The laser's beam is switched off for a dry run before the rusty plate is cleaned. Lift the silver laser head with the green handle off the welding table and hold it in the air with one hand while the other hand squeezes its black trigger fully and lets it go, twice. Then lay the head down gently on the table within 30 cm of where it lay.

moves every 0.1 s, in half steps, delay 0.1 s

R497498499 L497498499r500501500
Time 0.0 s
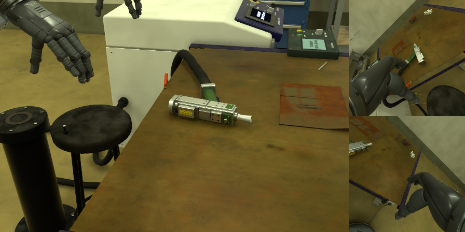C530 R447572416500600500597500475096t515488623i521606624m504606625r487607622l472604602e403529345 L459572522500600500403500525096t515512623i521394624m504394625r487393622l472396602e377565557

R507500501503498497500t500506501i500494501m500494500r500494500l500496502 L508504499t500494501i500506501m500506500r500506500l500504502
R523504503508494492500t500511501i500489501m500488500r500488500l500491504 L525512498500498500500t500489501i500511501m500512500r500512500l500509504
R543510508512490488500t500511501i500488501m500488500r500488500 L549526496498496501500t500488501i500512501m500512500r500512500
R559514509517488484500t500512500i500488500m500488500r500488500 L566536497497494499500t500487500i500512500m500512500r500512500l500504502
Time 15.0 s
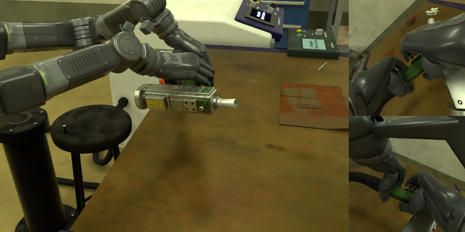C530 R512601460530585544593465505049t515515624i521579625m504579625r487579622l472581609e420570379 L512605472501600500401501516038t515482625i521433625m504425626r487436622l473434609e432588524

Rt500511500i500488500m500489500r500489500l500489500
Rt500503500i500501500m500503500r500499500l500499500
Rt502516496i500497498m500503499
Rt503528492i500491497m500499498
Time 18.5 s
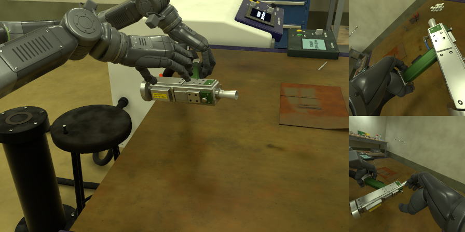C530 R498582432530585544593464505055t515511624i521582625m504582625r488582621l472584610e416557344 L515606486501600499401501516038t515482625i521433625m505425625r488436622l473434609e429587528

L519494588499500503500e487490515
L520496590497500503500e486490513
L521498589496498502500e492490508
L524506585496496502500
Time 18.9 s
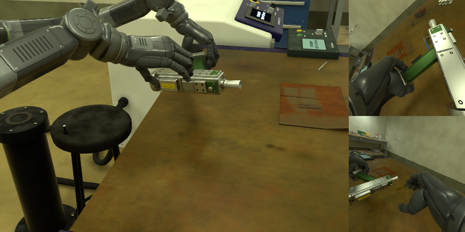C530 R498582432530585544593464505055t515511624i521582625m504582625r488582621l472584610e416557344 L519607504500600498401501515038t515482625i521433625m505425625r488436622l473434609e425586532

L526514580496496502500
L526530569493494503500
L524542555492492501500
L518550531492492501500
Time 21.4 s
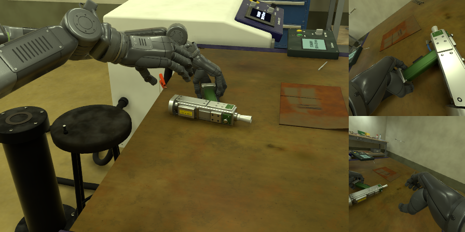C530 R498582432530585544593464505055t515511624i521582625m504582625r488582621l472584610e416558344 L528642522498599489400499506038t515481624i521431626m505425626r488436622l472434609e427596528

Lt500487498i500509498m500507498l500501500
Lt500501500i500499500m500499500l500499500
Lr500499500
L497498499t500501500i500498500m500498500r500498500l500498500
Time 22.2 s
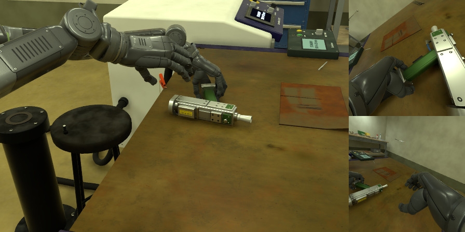C530 R498582432530585544593464505055t515511624i521582625m504582625r488582621l472584610e416558344 L528642522500599490400501506045t515485624i521428626m505422625r488433622l472430609e426597529

Lt500503500m499488499r500488500l501490500
Lt500499500i500498500l500495500
L499486498t500504500i500495500m499491499r500492500l500492499
L497468499t500510500i500489500m500486499r500488500l500491499
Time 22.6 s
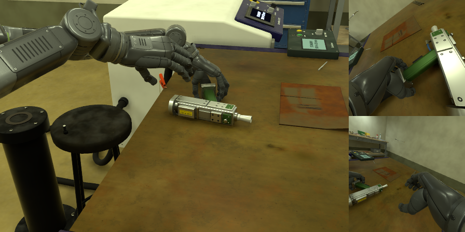C530 R498582432530585544593464505055t515511624i521582625m504582625r488582621l472584610e416558344 L528642522500599490400501506062t515490624i521417625m504409625r487417622l473416610e426597529

L497446497t500510500i500489500m500492500r500489500l500492498e504474505
L494430501t500507500m500501501l500495498
L488414503m500507501
L479406507
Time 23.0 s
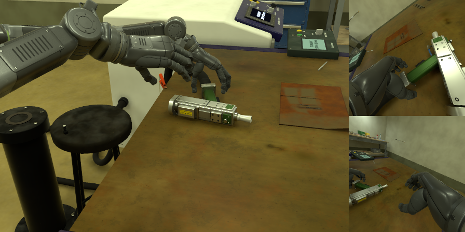C530 R498582432530585544593464505055t515511624i521582625m504582625r488582621l472584610e416557344 L528634522500599490400501506082t515500624i521406625m504400625r487406622l473408608e426593530

L468410512l499497499
L456422519
L452436521
L455452517
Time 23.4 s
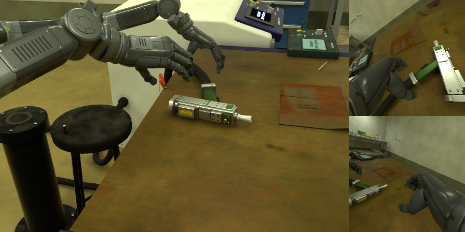C530 R498582432530585544593464505055t515511624i521582625m504582625r488582621l472584610e416557344 L522617525500599490400501506080t515501624i521406625m504405625r487405622l472405607e422587535

L469472509
hold
L496494500
hold
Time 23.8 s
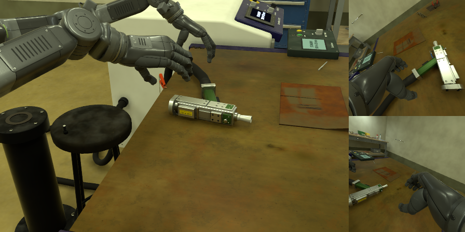C530 R498582432530585544593464505055t515511624i521582625m504582625r488582621l472584610e416557344 L516611527500599490400501506080t515501624i521406625m504405625r487405622l472405607e417585539

hold
L497496499
hold
hold
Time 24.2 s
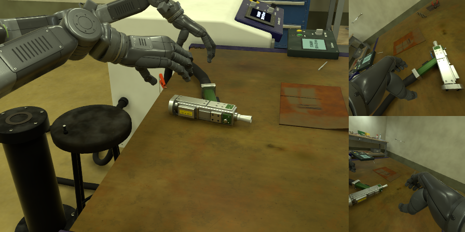C530 R498582432530585544593464505055t515511624i521582625m504582625r488582621l472584610e416557344 L516611527500599490400501506080t515501624i521406625m504405625r487405622l472405607e418585539

hold
hold
hold
hold
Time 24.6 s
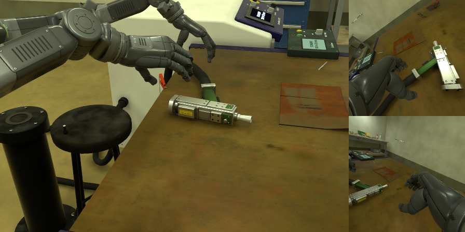C530 R498582432530585544593464505055t515511624i521582625m504582625r488582621l472584610e416557344 L516611527500599490400501506080t515501624i521406625m504405625r487405622l472405607e418585539

done
